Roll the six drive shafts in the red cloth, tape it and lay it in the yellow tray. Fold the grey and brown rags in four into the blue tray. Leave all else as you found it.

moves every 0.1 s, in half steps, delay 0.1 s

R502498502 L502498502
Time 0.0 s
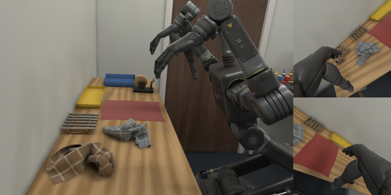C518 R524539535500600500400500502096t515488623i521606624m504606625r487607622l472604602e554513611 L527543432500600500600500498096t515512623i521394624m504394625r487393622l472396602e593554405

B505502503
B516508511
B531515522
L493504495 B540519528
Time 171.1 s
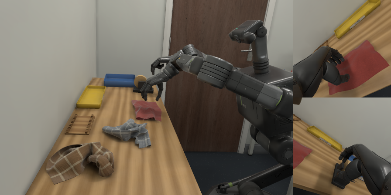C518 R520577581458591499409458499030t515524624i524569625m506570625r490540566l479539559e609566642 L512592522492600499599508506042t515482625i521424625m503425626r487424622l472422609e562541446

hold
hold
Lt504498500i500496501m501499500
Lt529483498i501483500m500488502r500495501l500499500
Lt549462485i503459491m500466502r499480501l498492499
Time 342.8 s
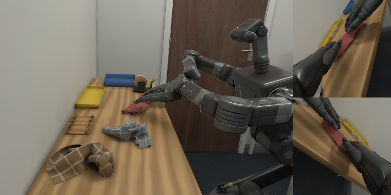C518 R527608543478597506403479490028t555604574i527641600m505653602r482645598l460623585e573557621 L514608504479597508575521437029t556396574i527356597m504347601r483355597l460377585e568565409

R496522501504500501500 L496524501498500502500
R498520500 L498520502498500502500
R500516500502500500500 L500514500
R500514498 L502514498
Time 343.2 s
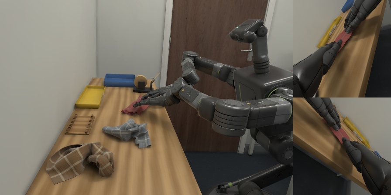C518 R525613543478597508403479490028t555604574i527641600m505653602r482645598l460623585e572559620 L513613504478597506574521437029t556396574i527356597m504347601r483355597l460377585e567567410

R500508498 L502510498
R502506498 L500506498
Ri500503496 L500502500
Ri500503496
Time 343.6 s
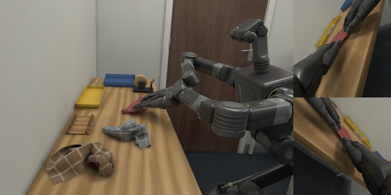C518 R525615543477597508403478490029t555604574i527642599m505653602r482645598l460623585e571560619 L513615504477597506574521437029t556396574i527356597m504347601r483355597l460377585e567569410

R502502500 Lm500500501
Ri501502496
Ri501502495 L502498498
Ri501502495m499500501 Li500501501
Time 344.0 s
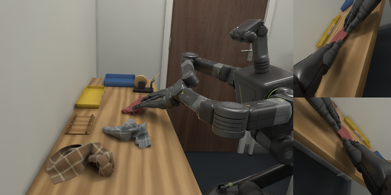C518 R525616543477597508403478490030t555604574i526644597m505654601r482645598l460623585e571561619 L513616504477597506574521437030t556396574i527356596m504346601r483355597l460377585e567569410

Ri501503494m499500502
Ri501503493 Lm500501502
Ri501504492
R498498500i500501498 L500498500
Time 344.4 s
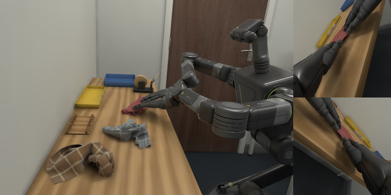C518 R525616543478597508403479490032t555604574i527646594m504655601r482645598l460623585e571561619 L513615504477597506574521437030t556396574i527356597m504346601r483355597l460377585e567569410

R496498499i499498503m500498503 L496498501
R492498501 L491500502i499501500
R489498502i499496506 L491500502m500501500
R489500504m501498502 L489500502m500501500
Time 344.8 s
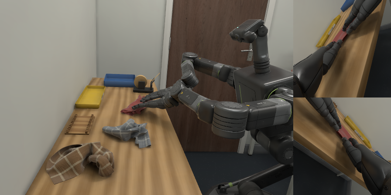C518 R524616543478597508403479490031t555604574i527646593m504654601r482645598l460623585e571561619 L512615504477597506574522437029t556396574i527357597m504346602r483355597l460377585e567569411

R489500504m501498501 L487500502i500499500m500501500e494492509
R489500504i500499501m501498501 L489500504i501500501m500501500
R489500504m501498501 L489500504i501500500m500501499
R489500504m501498500 L489500504m500501499
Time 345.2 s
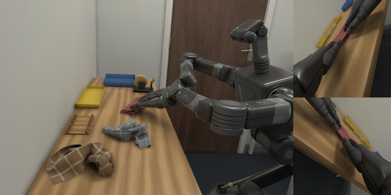C518 R521615544477597509403478489030t555604574i526644597m504653603r482645598l460623585e571561620 L509615505477597507574522437029t556396574i526356596m504347603r483355597l460377585e566568412

R489502504 L489502502m500501498
R489502504m501499498 L489502502m500500497
R489500504 L487500502m500498494
R489498504m501497502 L489498504
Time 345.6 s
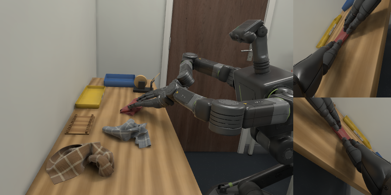C518 R519616545477597509403478489030t555604574i527644596m505653601r482645598l460623585e572561620 L507615506477597506574522437029t556396574i527357597m505347601r483355597l460377585e565569414

R489498504 L489498504m499500499
R489498504m500498503 L489498504m500501503
R487500504e498494498 L489498504i499500501
R487500504m499498503 L489498502m500502504
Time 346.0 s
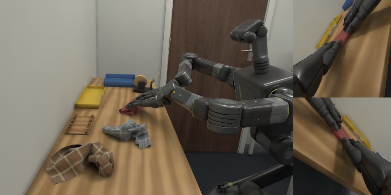C518 R516616546477597509403478489029t555604574i527644596m505652601r482645598l460623585e572561620 L504616507477597506574521437030t556396574i527356596m504346599r483355597l460377585e564569415

R489500502i501499501m499497504 L489498502
R493500503m499497504 L491498502m500501502
R496500501m499497504 L494498501i500501501
R498500500m499498503 Lm500500502
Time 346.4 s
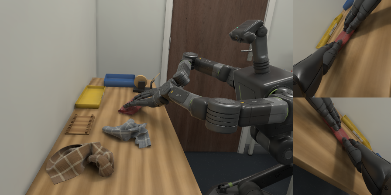C518 R514615547477597508403478489029t555604574i527643597m505652602r482645598l460623585e572560620 L501615507477597506574521437029t556396574i526356597m504347601r483355597l460377585e564569417

Rm499499502
Rm500500501 Li500501501
Ri500499501 Lm500501500
Lm500500499
